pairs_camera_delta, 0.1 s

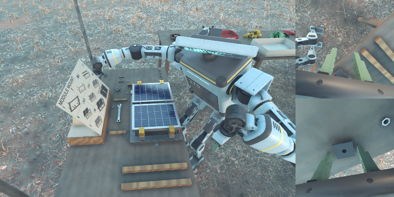R -424 -127 1327, -21 67 72, -28 66 -70, 53. L 322 219 720, -1 73 68, -82 38 -42, 34. Base. Camera 1643, 0 -73 -69

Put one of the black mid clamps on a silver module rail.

R: grip=-40 | L: rotation rx=-0.1 ry=+0.0 rz=-0.1 | base forward=+0 left=+0 turn_left=+0.0
